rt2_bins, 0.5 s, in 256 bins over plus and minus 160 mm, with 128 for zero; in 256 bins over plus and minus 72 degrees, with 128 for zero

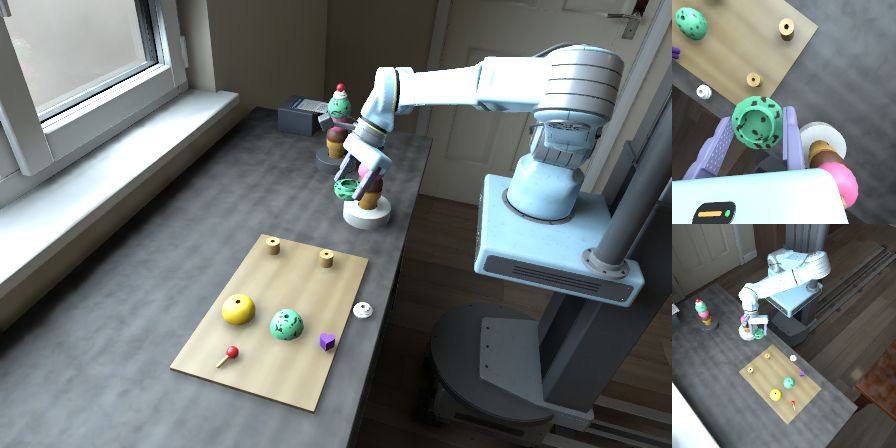R 485 253 918, 36 37 -85, 73 -69 1, 57. Camera 302 1021 1398, 19 -78 -60, -96 -28 6

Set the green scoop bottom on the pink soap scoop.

0 87 84 158 128 128 133 74
